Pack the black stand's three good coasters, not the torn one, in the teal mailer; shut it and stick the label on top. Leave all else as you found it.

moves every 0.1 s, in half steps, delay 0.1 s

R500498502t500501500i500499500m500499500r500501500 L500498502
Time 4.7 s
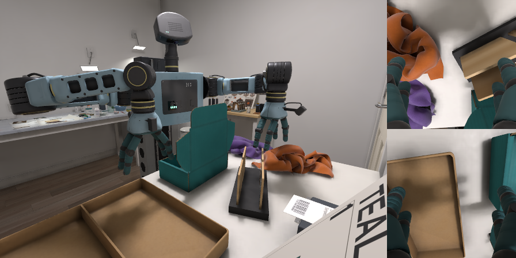C515 R466553369500600500576500565112t519434631i519566631m481566631r481434631e391510376 L564551400500600500424500435112t519566631i519434631m481434631r481566631e582506474

Rt500512500i500488500m500488500r500512500
R500494502
Rt500511500i500489500m500489500r500511500
Rt500510499i500490499m500490499r500510499 L500500504
Rt500511500i500490500m500490500r500510500
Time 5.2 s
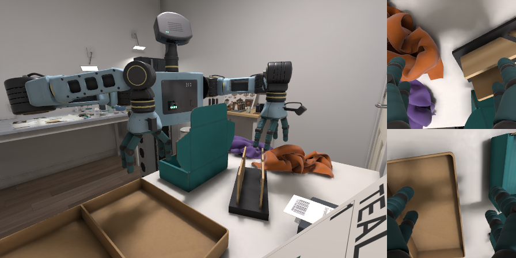C515 R466553369500600500576500565093t519446631i519555632m481555632r481445632e391510376 L564551400500600500424500435112t519566631i519434631m481434631r481566631e582506474

Rt500511500i500489500m500489500r500511500
Rt500512500i500489500m500489500r500511500
Rt500512500i500489500m500489500r500511500
Rt500512500i500489500m500489500r500511500
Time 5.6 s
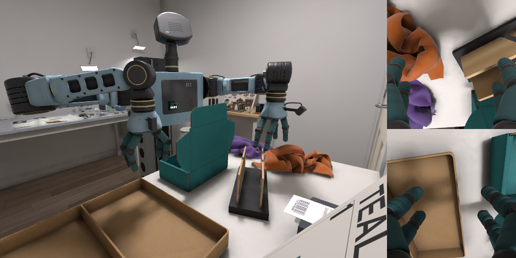C515 R466553369500600500576500565069t519459631i519543631m481543631r481457631e391510376 L564551400500600500424500435112t519566631i519434631m481434631r481566631e582506474

Rt500512500i500489500m500489500r500511500
R498496504t500512500i500488500m500488500r500512500
R499496506t500505500i500488500m500488500r500512500
Rt500506500i500494500m500494500r500506500
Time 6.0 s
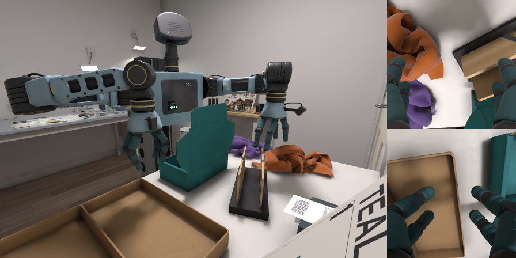C515 R466553369500600500576500565042t519473631i519531632m481531632r481469632e391510376 L564551400500600500424500435112t519566631i519434631m481434631r481566631e582506474

Rt500503500i500494500m500494500r500506500
Rt500505499i500494498m500494498r500506498
Rt500510497i500485495m500485495r500515495
Rt500500499i500498500m500498500r500502500
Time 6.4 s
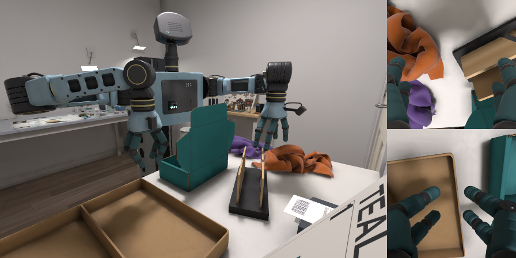C515 R466552369500600500576500565028t519479631i519523631m481523631r481477631e391510376 L564551400500600500424500435112t519566631i519434631m481434631r481566631e582506474

R500498502t500498501 L498498502
R500492502e504494498 L498492502e500494498
R500482502e502484498 L500482502e500484498
R500468502t500499500e502468498 L500468502e500470500
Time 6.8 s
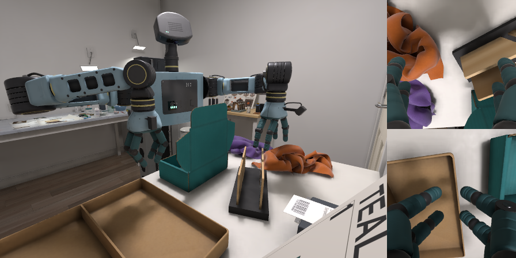C515 R466552369500600500576500565024t519480631i519519631m481519631r481481631e391509376 L564551400500600500424500435112t519566631i519434631m481434631r481566631e582506474

R500454504e502454498 L500454504e500456500
R500440504e502442498 L500442504e500442500
R500430504e504438498 L500430504e498434498
R500426502e504440498 L500426502e498434498
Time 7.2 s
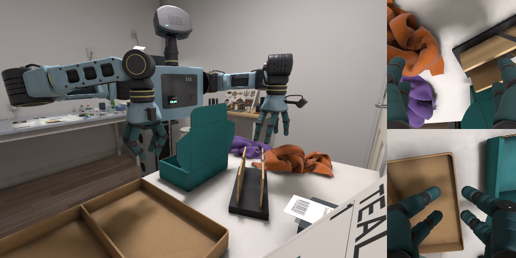C515 R466546369500600500576500565025t519479631i519520631m481520631r481480631e391503376 L564544400500600500424500435112t519566631i519434631m481434631r481566631e582500474

R500434502e504444498 L500434502e498442498
R500444502e504448498 L500444502e500448498
R500446502e502448498 L500446502e500448498
R500442502e502444498 L498442504e500444498
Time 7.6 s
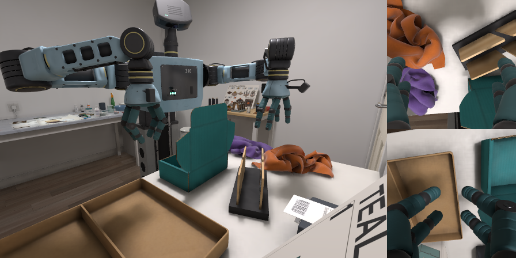C515 R466535369500600500576500565025t519479631i519520631m481520631r481480631e391493376 L564534400500600500424500435112t519566631i519434631m481434631r481566631e582490474

R500438504e502440498 L498438504e500440498
R500438504e502440498 L498440504e500440500
R500438504e502440498 L500438504e500440498
R500438502e502440498 L500438502e500440498
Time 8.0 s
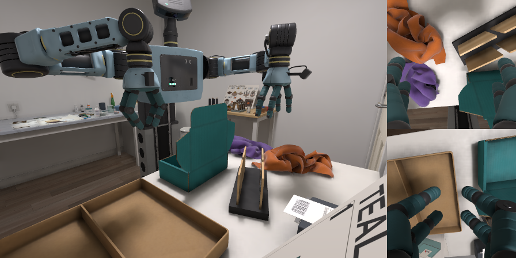C515 R466525369500600500576500565025t519479631i519520631m481520631r481480631e391484376 L564524400500600500424500435112t519566631i519434631m481434631r481566631e582480474

R500438502e502440498 L500438502e500440498
R500438502e502438498 L500438502e500440498
R500438502e502438498 L500438504e500440498
R500440504e502440500 L500440504e500440500
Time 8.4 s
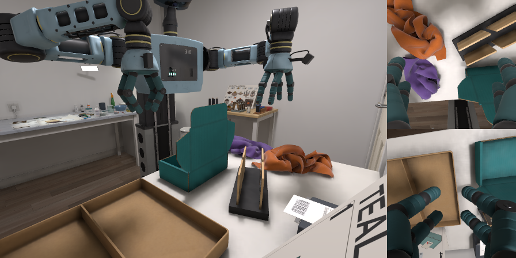C515 R466515369500600500576500565025t519479631i519520631m481520631r481480631e391474376 L564514400500600500424500435112t519566631i519434631m481434631r481566631e582471474

R498446504e500442500 L500446504e500442500
R498456504e500448500 L500458504e500450500
R500470502e500462500 L500470502e500466500
hold
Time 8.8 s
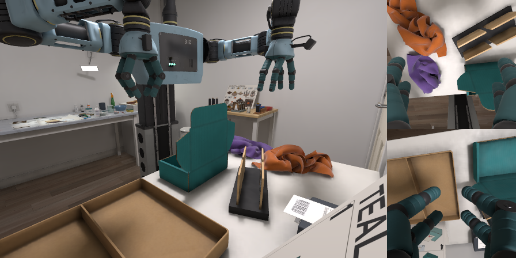C515 R466507369500600500576500565025t519479631i519520631m481520631r481480631e391464376 L564505400500600500424500435112t519566631i519434631m481434631r481566631e582461474

hold
hold
hold
R498496504 L498498504
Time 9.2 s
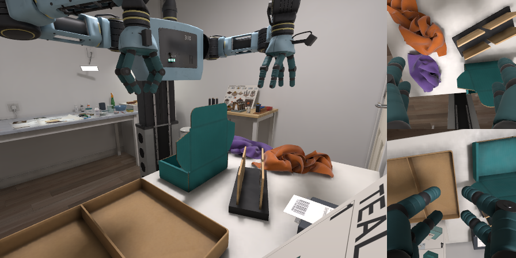C515 R466505369500600500576500565025t519479631i519520631m481520631r481480631e391462376 L564504400500600500424500435112t519566631i519434631m481434631r481566631e582459474

hold
hold
B494503504
B481510513
B468517521
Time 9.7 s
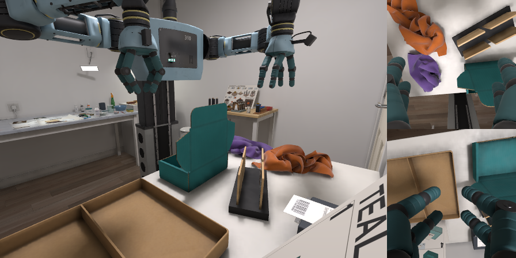C515 R467505369500600501576500565025t519479631i519520631m481520631r481480631e391462377 L564504401500600501424500435112t519566631i519434631m481434631r481566631e582459475

B463519525
B467517522
B478512515
B489507508
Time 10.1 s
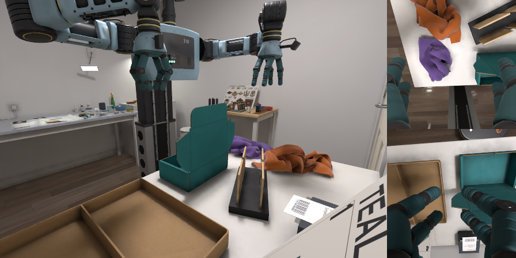C515 R470504388500600499571500570025t519479631i519520631m481520631r481480631e394462388 L565503426500600499429499430112t519566631i519434631m481434631r481566631e579459499

B491510512
L502504486 B484519521
B478524527
B480522525
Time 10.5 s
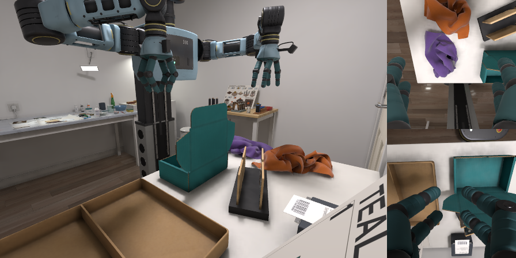C515 R475506391500600502568499573026t519479631i519520631m481520631r481480631e399462393 L568505432500600502432501427112t519566631i519434631m481434631r481566631e578459511

B488513515
B496511511
B499518520
B498526529
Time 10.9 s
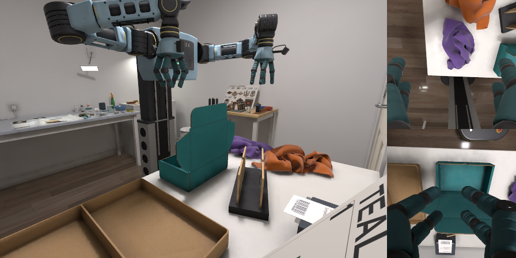C515 R481503407500600499564501577026t519479631i519520631m481520631r481480631e406462399 L573503454500600499436499423112t519566631i519434631m481434631r481566631e578459527

B498524527
B500514516
B505511514
B513516521
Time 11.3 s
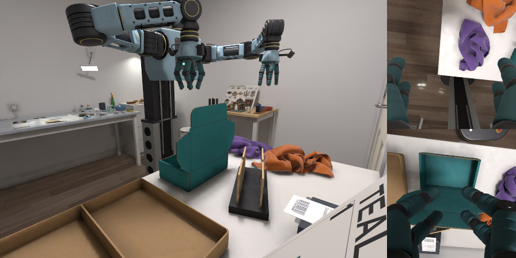C515 R497504415499600499558501581026t519479631i519520631m481520631r481480631e420462402 L584504469499600499442499419112t519566631i519434631m481434631r481566631e583459543

B518522529
B517519526
B509510514
hold
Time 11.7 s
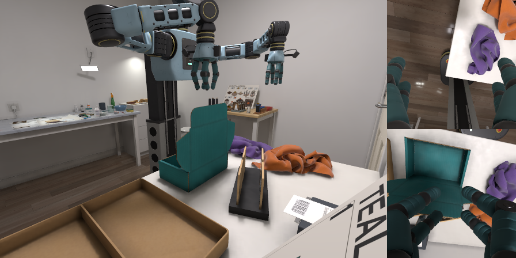C515 R512505417500600501553499585026t519479631i519520631m481520631r481480631e439462402 L596504476500600501447500415112t519566631i519434631m481434631r481566631e590459553

hold
hold
hold
hold
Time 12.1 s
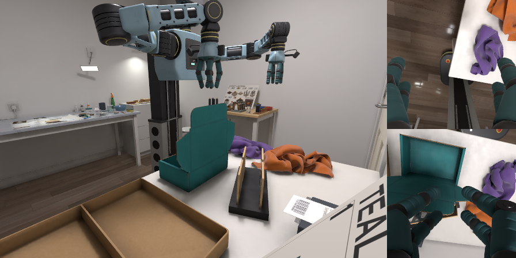C515 R512504419501600500552500585026t519479631i519520631m481520631r481480631e439462402 L595503479500600500448500415112t519566631i519434631m481434631r481566631e591459555

hold
hold
hold
hold
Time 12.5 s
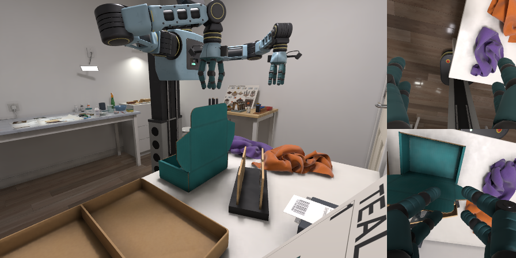C515 R515505419500600500552500585026t519479631i519520631m481520631r481480631e440462402 L598504479499600500448500415112t519566631i519434631m481434631r481566631e591459554

hold
hold
hold
hold
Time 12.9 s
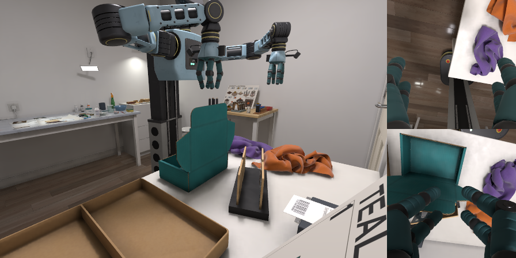C515 R513505419500600500552500585026t519479631i519520631m481520631r481480631e440462402 L597503478500600500448500415112t519566631i519434631m481434631r481566631e591459554

R502494496500490500500
R508492483500478500500
R523490467498460500500
R537492454498446498500
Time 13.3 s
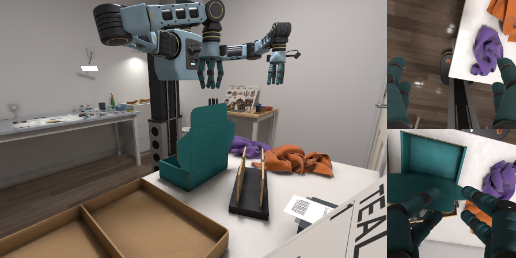C515 R514504418500600500548500588026t519479631i519520631m481520631r481480631e440462402 L597503479500600500448500415112t519566631i519434631m481434631r481566631e591459554

R550498446498436498500
R558504443498430500500
R564510443498428500500
R568518442498428500500
